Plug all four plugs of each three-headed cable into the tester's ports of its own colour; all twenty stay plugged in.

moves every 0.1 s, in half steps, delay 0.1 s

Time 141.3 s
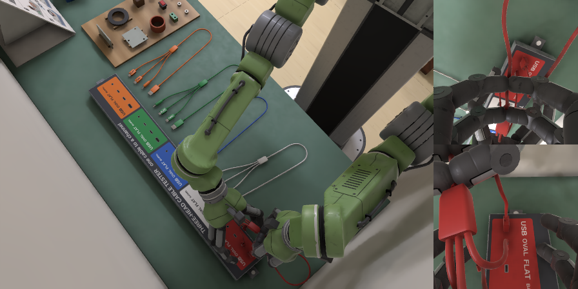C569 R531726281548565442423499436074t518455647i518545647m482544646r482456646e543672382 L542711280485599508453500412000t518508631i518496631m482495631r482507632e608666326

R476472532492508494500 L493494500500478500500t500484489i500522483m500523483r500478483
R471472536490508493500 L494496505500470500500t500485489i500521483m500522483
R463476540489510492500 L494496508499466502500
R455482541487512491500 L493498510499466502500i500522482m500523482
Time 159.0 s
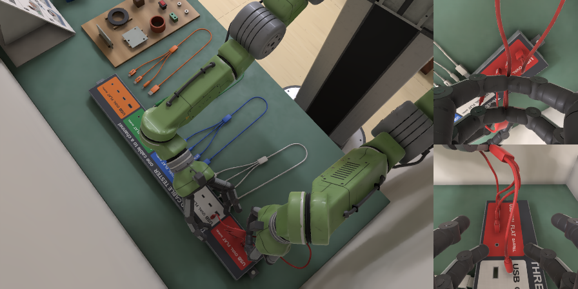C569 R514724295554543428421498439087t518454647i518557647m482528646r482472646e535676391 L536710281483599501490500401000t518507632i518496632m482495632r482506632e605668327

R456490542501528496500
R474494525501518498500
R490496510
hold
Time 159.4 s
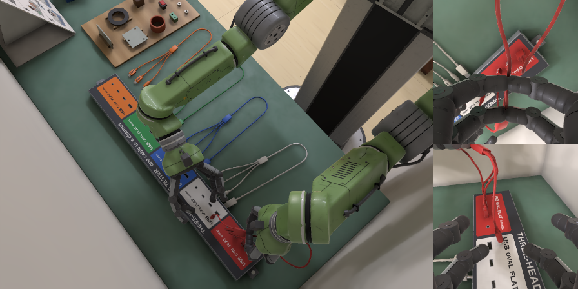C569 R507723301545542421413500450087t518454647i518557647m482528646r482472646e538678397 L536709281483599501490500401000t518507632i518496632m482495632r482506632e605668327

R503500500500500500500
hold
hold
R515502496505494511500
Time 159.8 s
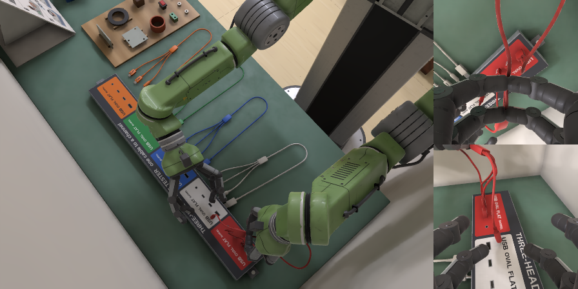C569 R507723301545542421413500450087t518454647i518557647m482528646r482472646e538678397 L536710281483599501490500401000t518507632i518496632m482495632r482506632e605668327

R525506489509488519500
R531510481509486522500
R531512478509488519500
R525514479506494512500
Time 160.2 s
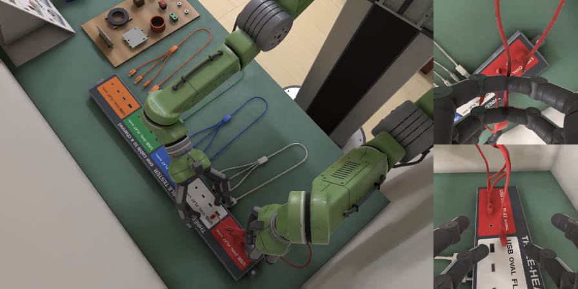C569 R513725298545553428418492443087t518454647i518557647m482528646r482472646e540677395 L536710281483599501490500401000t518507632i518496632m482495632r482506632e605668327

R519512481
R510508490
R504502498499500502500
R502498501
